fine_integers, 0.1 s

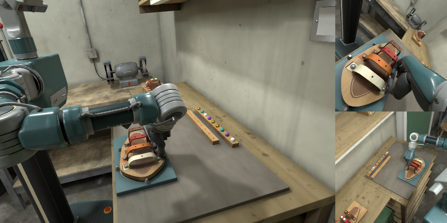R 511 -257 44, 2 0 -100, -33 94 0, 5, tips 17 32 106, 18 59 107, 7 44 65, -10 42 57, -22 41 51. Base. Camera 559 -780 415, -1 91 -41, 100 -3 -8
51068,-25694,4405,-5264,30812,18,480,1733,3210,10553,1827,5935,10701,678,4445,6452,-987,4246,5670,-2191,4117,5143,0,0,0

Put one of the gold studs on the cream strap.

51108,-25683,4371,-5269,30812,16,661,1733,3110,10653,1751,6234,10696,678,4445,7052,-993,4085,6224,-2082,3945,5620,0,0,3
